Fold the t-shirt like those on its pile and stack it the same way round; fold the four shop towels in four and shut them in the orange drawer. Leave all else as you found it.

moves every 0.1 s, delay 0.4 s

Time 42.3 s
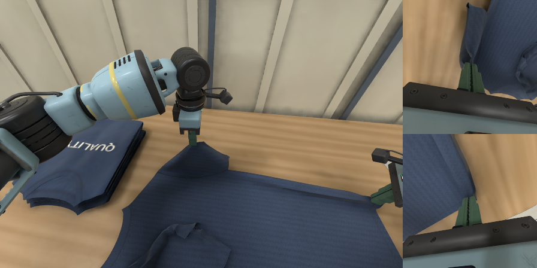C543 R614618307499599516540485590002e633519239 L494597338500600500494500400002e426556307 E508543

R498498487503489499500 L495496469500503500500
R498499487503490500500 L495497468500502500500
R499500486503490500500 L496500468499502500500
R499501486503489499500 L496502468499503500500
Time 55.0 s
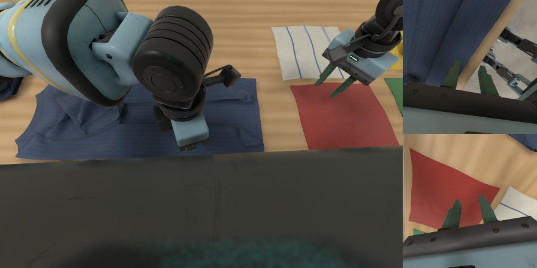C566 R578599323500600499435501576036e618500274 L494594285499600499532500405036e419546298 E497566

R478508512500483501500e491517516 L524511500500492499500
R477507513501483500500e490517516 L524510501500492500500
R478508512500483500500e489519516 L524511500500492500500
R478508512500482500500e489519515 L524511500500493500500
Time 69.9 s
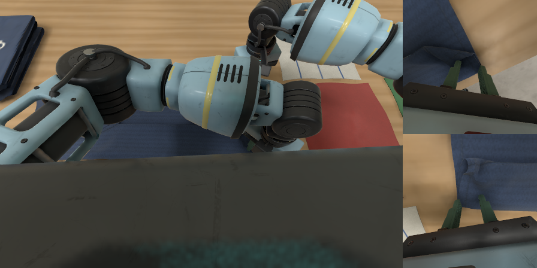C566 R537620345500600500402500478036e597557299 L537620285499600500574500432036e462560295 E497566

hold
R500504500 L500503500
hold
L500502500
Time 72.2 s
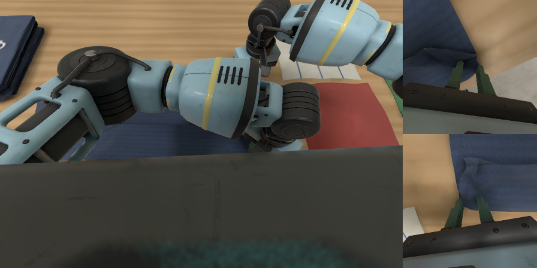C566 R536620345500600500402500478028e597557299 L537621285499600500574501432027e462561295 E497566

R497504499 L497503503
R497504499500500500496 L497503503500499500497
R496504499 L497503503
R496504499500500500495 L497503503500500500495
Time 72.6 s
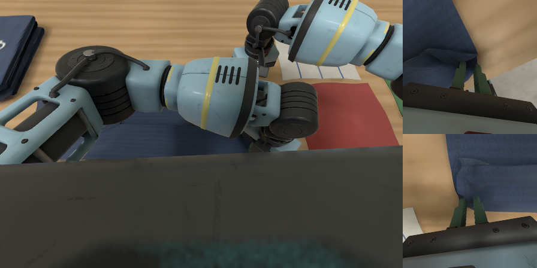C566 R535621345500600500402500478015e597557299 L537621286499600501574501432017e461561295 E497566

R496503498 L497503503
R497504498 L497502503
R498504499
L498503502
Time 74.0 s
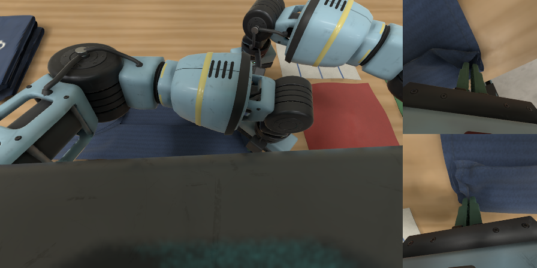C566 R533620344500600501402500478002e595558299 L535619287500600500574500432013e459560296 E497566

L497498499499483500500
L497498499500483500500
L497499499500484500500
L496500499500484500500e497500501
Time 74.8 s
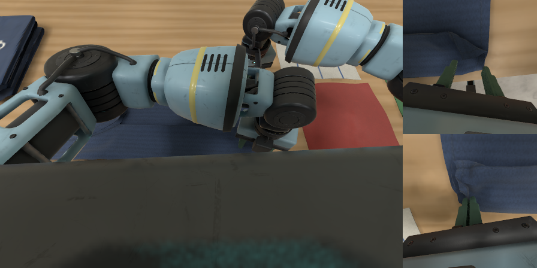C566 R533621344500600501402500478002e595558299 L533615287500600500596500471050e457561296 E497566

L498500500
L499500499500499500500
hold
hold
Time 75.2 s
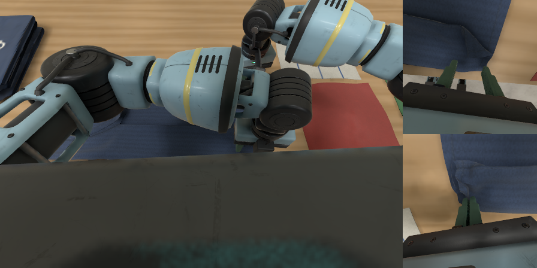C566 R533620344500600501402500478002e595558299 L531614286500600500600500493050e455561296 E497566

hold
hold
hold
hold
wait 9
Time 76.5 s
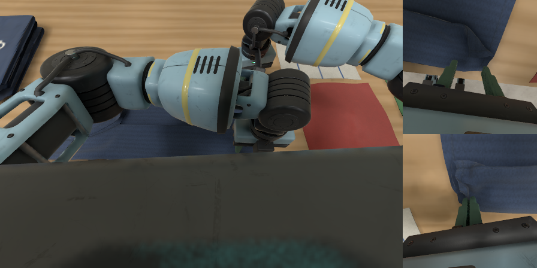C566 R533620344500600501402500478002e595558299 L531614286500600500600500496050e455562296 E497566

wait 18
L501509498
L501517495
L501513496
hold
hold
hold
hold
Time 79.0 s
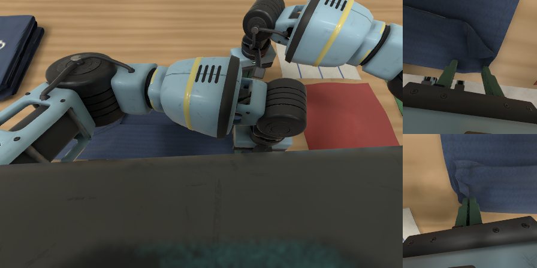C566 R533620344500600501402500478002e595558299 L531619284500600500600500496050e455564295 E497566

L500501500
L500503500
L500504501
L500504501
L500503500
L500503500
L500504500
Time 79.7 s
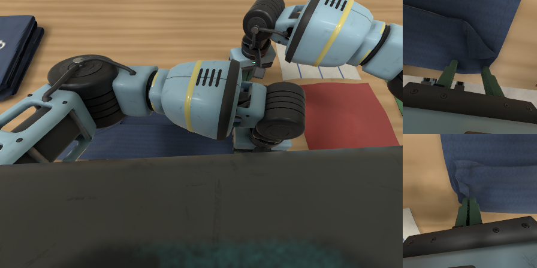C566 R533620344500600501402500478002e595558299 L531620284500600500600500496050e455565295 E497566

hold
hold
hold
hold
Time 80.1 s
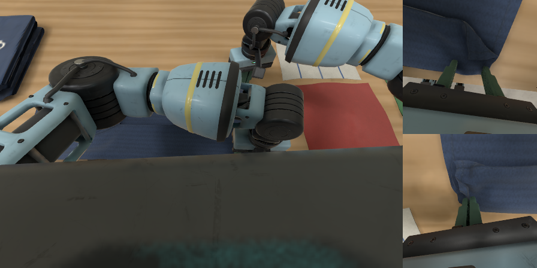C566 R533620344500600501402500478002e595558299 L531621284500600500600500496050e455565295 E497566

L499503500
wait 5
L499503500500500500492
hold
L498504500500500500494
hold
L498503501499500500495
L497503501
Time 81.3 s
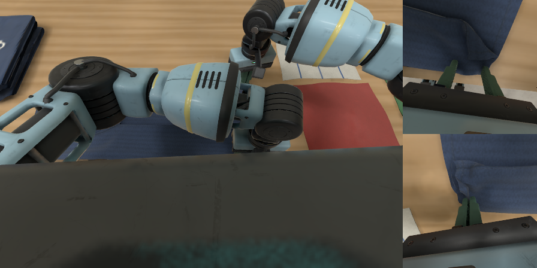C566 R533620344500600501402500478002e595558299 L531621284500600500600500496043e455566295 E497566

L497504501500500501493
hold
L498503501500500500495
L497503501
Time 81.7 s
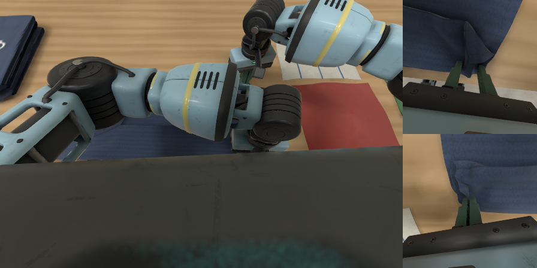C566 R533620344500600501402500478002e595558299 L531621284501600500600499496033e454566295 E497566

L497504501500500500493
hold
L497503500500500501494
hold
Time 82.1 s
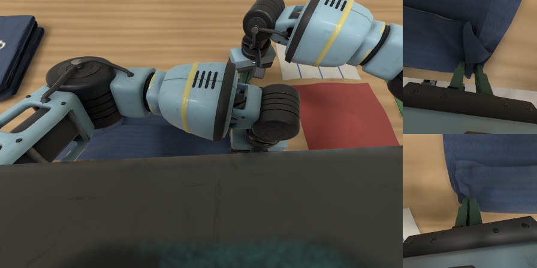C566 R533620344500600501402500478002e595558299 L530621284501600500600499495022e453566295 E497566

L497504501500500501496
L497503501
L497503501
L497504501
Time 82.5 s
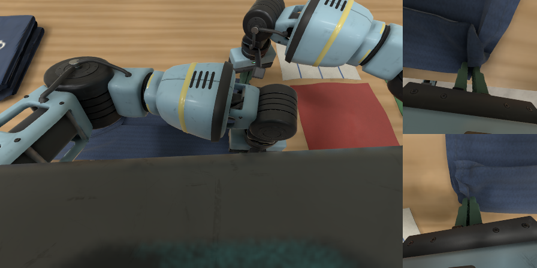C566 R533620344500600501402500478002e595558299 L529621284501600500600499495011e453566295 E497566

L497504501
hold
hold
L498503501
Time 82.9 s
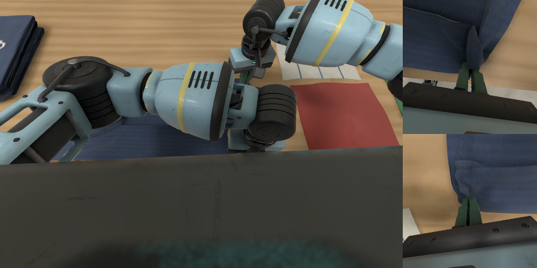C566 R533620344500600501402500478002e595558299 L529621284500600500600500495008e452566295 E497566

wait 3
R497497499499502500500 L498497500
R495489499499504500500 L497490500
R493478500500506500500 L495481500
R492470499500508500500 L494474499500499500500
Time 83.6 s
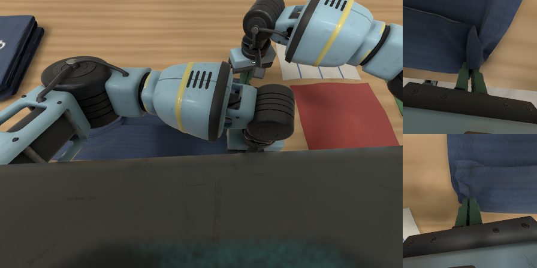C566 R533620344500600501402500478002e595558299 L528621284501600500600499495008e452566295 E497566

R490468498500509500500 L493472499
R488468499499509500500 L492472499
R487469500 L491473499
R487470499500502500500 L490473499e493482505
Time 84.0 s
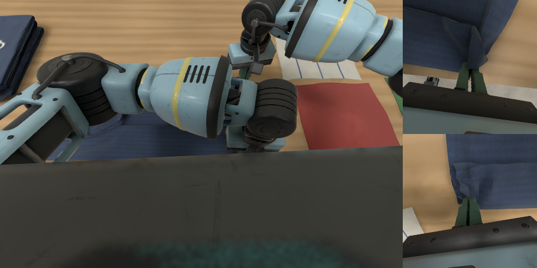C566 R532615344500600500401500484002e595555300 L527616284500600500600500495007e451564296 E497566

R486471498 L489474499e491472506
R484470499 L488474499e490471505
R483470500 L487475498e489479504
R483473499 L486476498e488477503
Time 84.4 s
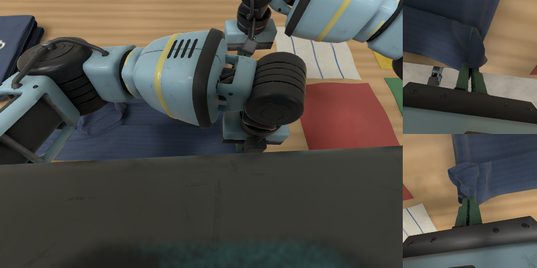C566 R527601344500600499400500495002e591549302 L524604284500600500600500496007e448558298 E497566

R482473498 L485475499e486472502
R481471499 L484475499e485476501
R480474499e482482503 L483477498
R479474499e483475501 L483477499
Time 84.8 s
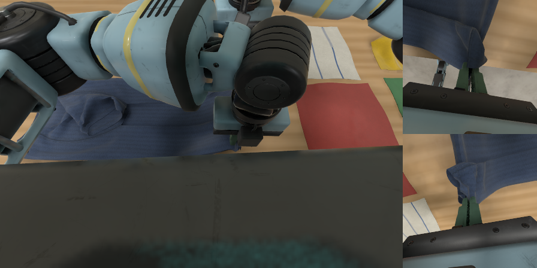C566 R520588343500600499400500495002e586543304 L518593283500600500600500496007e444548300 E497566

R479474499e481476501 L483477499e484476497
R480475499 L483479498e481473497
R483481499 L485483498e485482497
R488487499e488488499 L489488499
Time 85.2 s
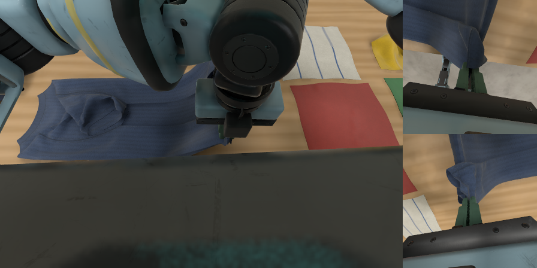C566 R512576342500600499400500495002e578536306 L511582283500600500600500496007e437538301 E497566

R494492500e494491499 L495494500
Re499495499
hold
hold
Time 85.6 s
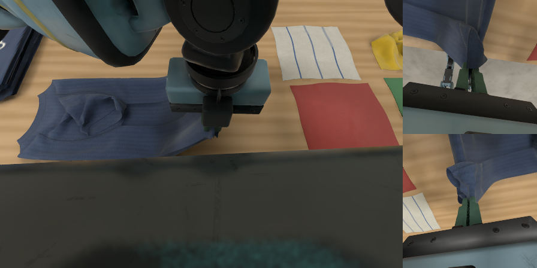C566 R503566342500600499400500495002e569528307 L504573282500600500600500497007e430529300 E497566

L500500500
hold
hold
hold
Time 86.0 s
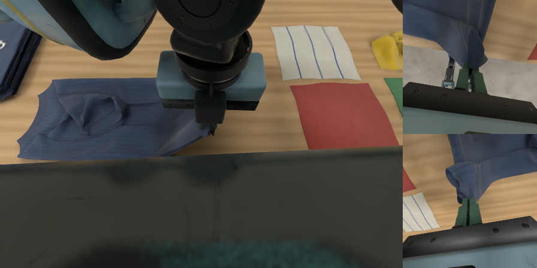C566 R502564342500600499400500495002e568525306 L503571282500600500600500497007e429528299 E497566

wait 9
B500502500
B500506500
B501510500
B501513500
B501516500
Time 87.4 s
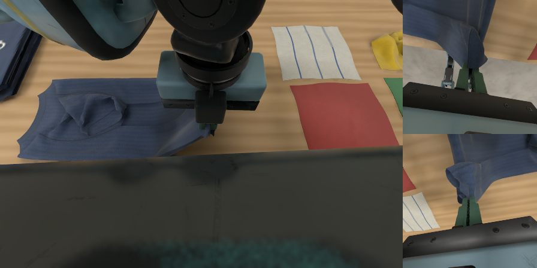C566 R502564342500600499400500495002e568525306 L503571282500600500600500497007e429528299 E497566

B501519500
B501522500
B501525500
B501527500
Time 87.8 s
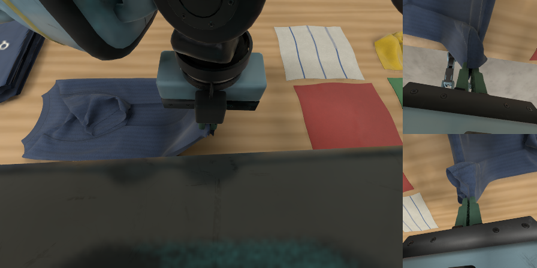C566 R502564342500600499400500495002e568525306 L503571282500600500600500497007e429528299 E497566

B501529500
B501531500
B502534500
B502535500
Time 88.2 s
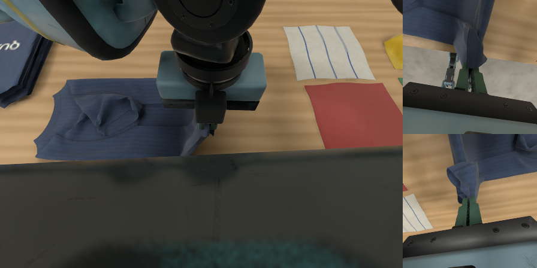C566 R502564342500600499400500495002e568525306 L503571282500600500600500497007e429528299 E497566

B502536500
B501538500
B501538500
B502538500
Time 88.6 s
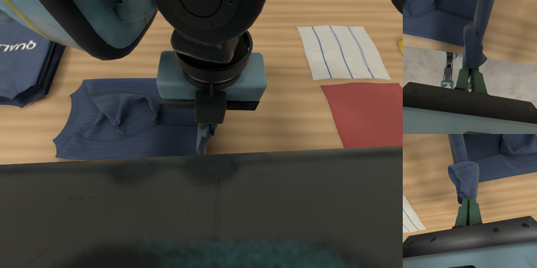C566 R502564342500600499400500495002e567525306 L503571282500600500600500497007e428528299 E497566

B502539500
B502539500
B502538500
B502537500
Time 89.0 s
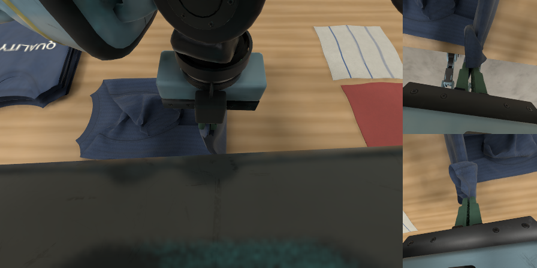C566 R502564342500600499400500495002e568525306 L503571282500600500600500497007e429528299 E497566

B502536500
B501534500
B501532500
B502531500
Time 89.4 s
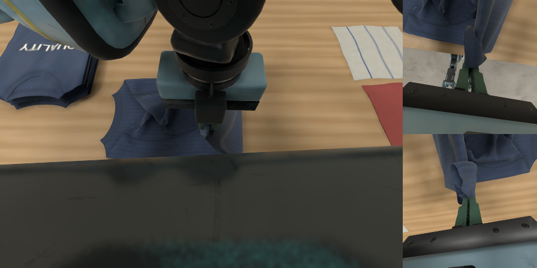C566 R502564342500600499400500495002e568525306 L503571282500600500600500497007e429528299 E497566

B502529500
B501526500
B501524500
B501521500
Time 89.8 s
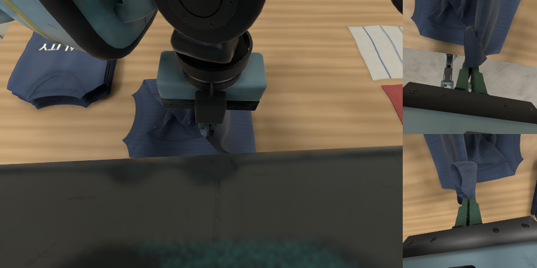C566 R502564342500600499400500495002e568525306 L503571282500600500600500497007e429528299 E497566

B501518500
B501515500
B500511500
B500508500
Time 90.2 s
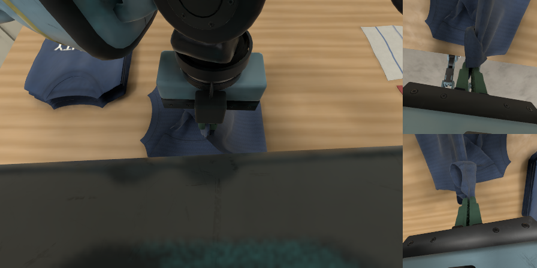C566 R502564342500600499400500495002e568525306 L503571282500600500600500497007e429528299 E497566

R501500499 B500505500
hold
hold
hold
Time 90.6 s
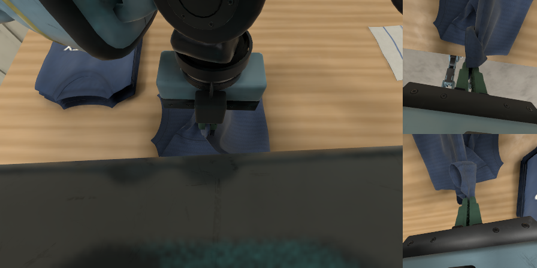C566 R502564342500600499400500495002e568525306 L503571282500600500600500497007e429528299 E497566

hold
hold
hold
hold
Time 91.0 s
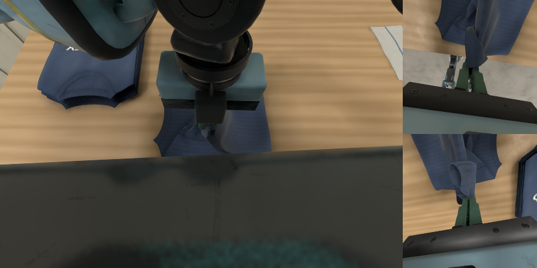C566 R502564342500600499400500495002e568525306 L503571282500600500600500497007e429528299 E497566

hold
hold
hold
R496504500 L497503500
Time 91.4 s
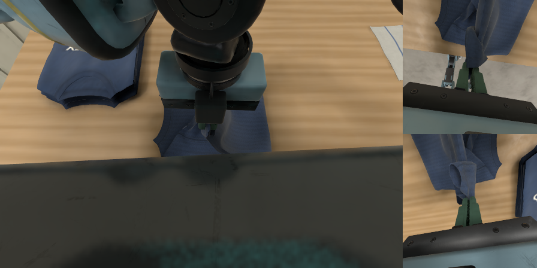C566 R502564342500600499400500495002e568525306 L503571282500600500600500497007e429528299 E497566

R491508501 L493507501500499500500
R486513501 L489511501500498500500
R483517501 L487514501500498500500
R483519501 L486516502500498500500
R483519502501500500500 L486517502500498500500
R483520502 L487517502500498500500
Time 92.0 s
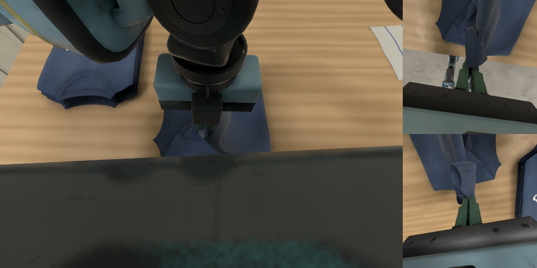C566 R500566342500600499400500495002e566526306 L501573282500600500600500497007e427529299 E497566

R484520501 L487517502500498500500
R485520501 L488517501500498500500
R485521501 L488517501500498500500
R485521501 L488518502500498500500
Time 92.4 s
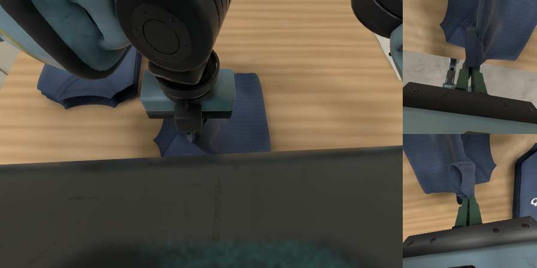C566 R492574342500600499400500495002e560529307 L495580283500600500600500500007e421534299 E497566

R485521501501500500500 L489518502
R486522501 L489518502
R487522501 L489519501
R487522501 L489519501
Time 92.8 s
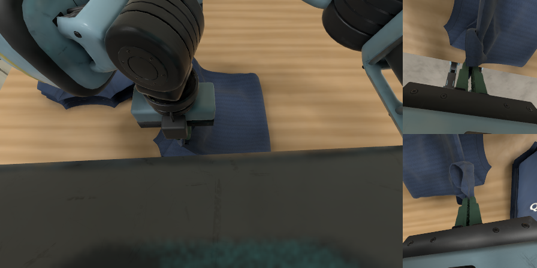C566 R485583343500600499400500495002e553534306 L490587283500600500600500503007e414539297 E497566

R487522501 L490519501
R487523501 L490519501
R488523501 L490520501
R489523500 L491520502e491507495
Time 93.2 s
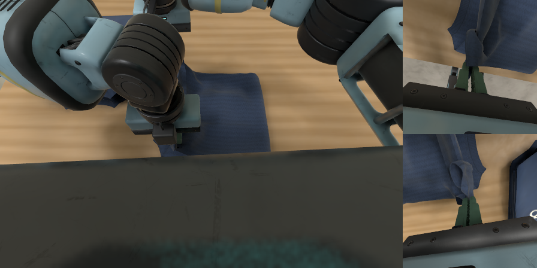C566 R479593343500600500400500495002e546539305 L485595284500600500600500504007e409544295 E497566

R489522501 L491520502501499501500
R489523501 L491519502
R490522500 L491519501500500500500
R492519500 L493517501
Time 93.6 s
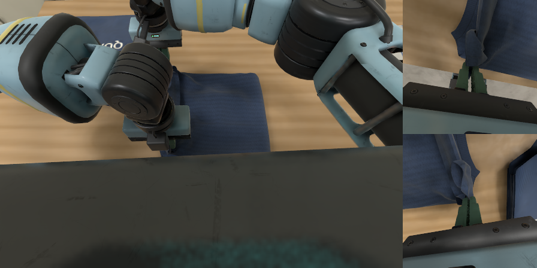C566 R474603343500600500400500495002e539544303 L481604284500600500600500504007e404549292 E497566

R494513501 L496512501
R497507500 L498506500
hold
hold
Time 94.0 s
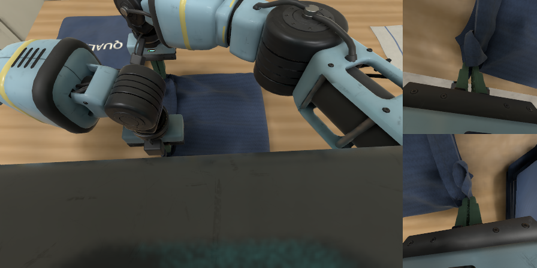C566 R469613343500600500400500495002e532549300 L477612285500600500600500505007e400553290 E497566

hold
hold
hold
hold
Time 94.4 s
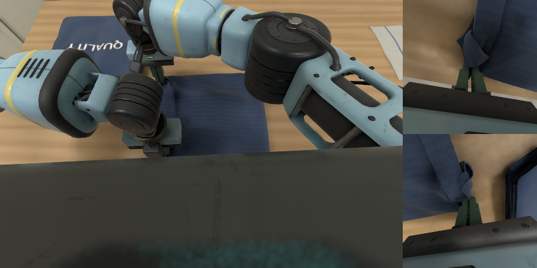C566 R467616344500600500400500495002e529551299 L476616285500600500600500505007e399555289 E497566

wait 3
R499500500500500500512 L498500500500500500508
R498500500500500500526 L497500500500500500524
L496499500
L496498500
R500500500 L497498500
Re500505499 L499499500
hold
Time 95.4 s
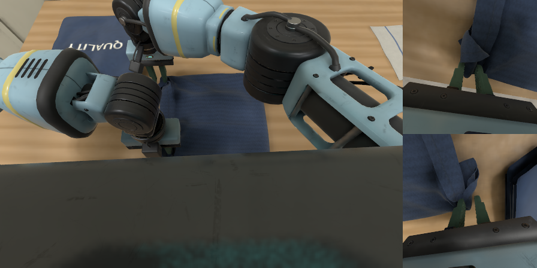C566 R467616344500600500400500495027e529551298 L475616285500600500600500505030e398555289 E497566

R500498500 L499498500
R499493500 L498494500
R498488500 L498488500
R499483500 L499483500
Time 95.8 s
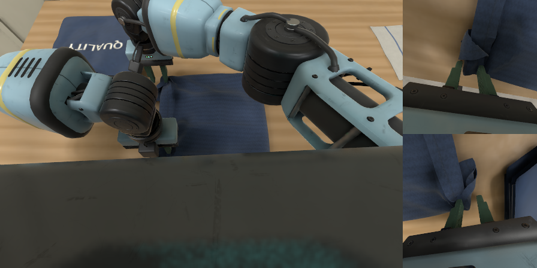C566 R467616344500600500400500495028e528552298 L474615285500600500600500505031e397554288 E497566

R500480500 L500479500
R500478500 L500478499
R500483499 L500483499
R500492500 L500492500
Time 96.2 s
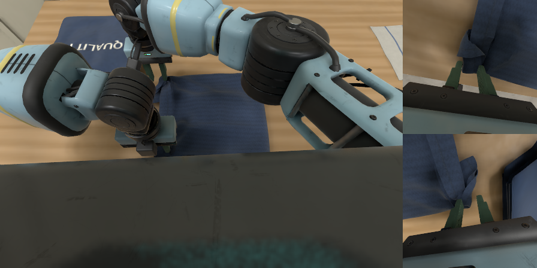C566 R466613344500600500400500495028e528551298 L473612285500600500600500505031e396553288 E497566

R500499500
hold
hold
R508497500500500500522 L507497500500500500519
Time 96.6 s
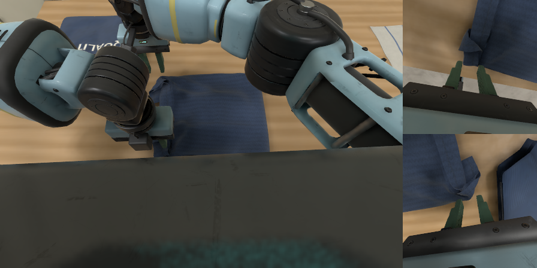C566 R466605344500600500400500495028e529546300 L473604285500600500600500505031e396548289 E497566

R518494501 L516495500e516495509
R529492502 L525493500e526493513
R536491501e543501513 L532492500
R540491501 L535492500
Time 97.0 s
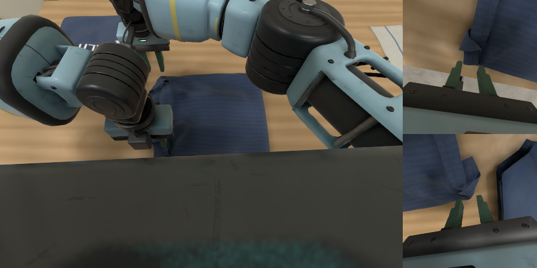C566 R466604343500600500400500495028e529546299 L473603285500600500600500505031e396548289 E497566

R540492501 L535493499
R540494501499501500500 L536495499
R540496501 L536497500
R541498502 L537499501
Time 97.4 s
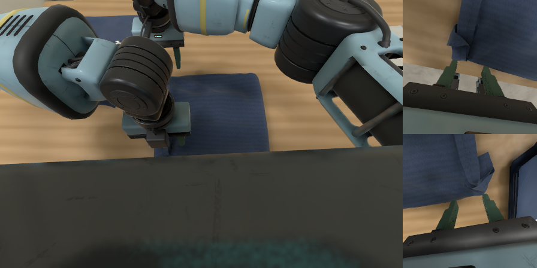C566 R478601344500600501400500495050e544546305 L483601285500600500600500505050e407546294 E497566

R541500502 L537500500
R540503501 L537502500
R540504501 L537504500e535500501
R540507502 L536507500e535500499
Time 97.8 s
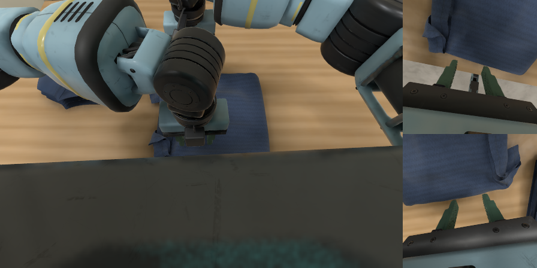C566 R495598345500600500400500496050e563546307 L499598285500600500600500505050e423545299 E497566

R540509502 L537508501
R539511501 L537511501
R538511501 L535512500
R531510501 L528510500
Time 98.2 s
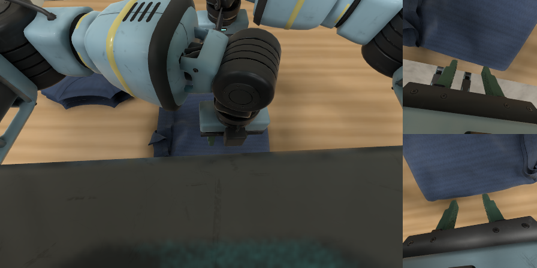C566 R513599345500600500400500496050e579546306 L515599285499600500600501505050e440546300 E497566

R521508501 L520507501
R510505501 L510504501
hold
hold
